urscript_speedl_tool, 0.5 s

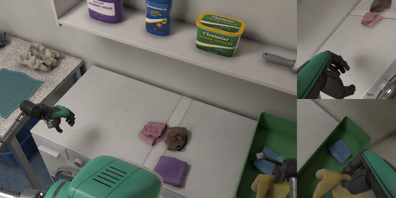R 472 1012 567, -5 100 -8, 45 9 89, 4, tips 11 33 125, 21 51 126, 4 52 127, -13 48 122, -27 49 109. L -362 1060 839, 1 100 1, -70 1 -72, 38, tips 15 -20 125, 21 -73 125, 4 -73 125, -13 -73 122, -27 -75 110. Base. Camera 2066, 0 72 69, 100 0 0

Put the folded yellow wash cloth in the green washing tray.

speedl(in_tool([0.000, 0.009, 0.081, 0.09, -0.01, 0.00]), a=5) # right
rq_move(255) # right
set_thumb([0.000, 0.002, -0.001]) # right
set_index([0.000, 0.000, 0.000]) # right
set_middle([-0.001, -0.001, -0.002]) # right
set_ring([0.000, 0.000, 0.000]) # right
set_little([0.000, 0.000, 0.000]) # right
speedl(in_tool([0.000, 0.000, 0.000, 0.00, 0.00, 0.00]), a=5) # left
rq_move(155) # left
set_thumb([0.000, 0.000, 0.000]) # left
set_index([0.000, 0.000, 0.000]) # left
set_middle([0.000, 0.000, 0.000]) # left
set_ring([0.000, 0.000, 0.000]) # left
set_little([0.000, 0.000, 0.000]) # left
set_base([0.000, 0.000, 0.000])
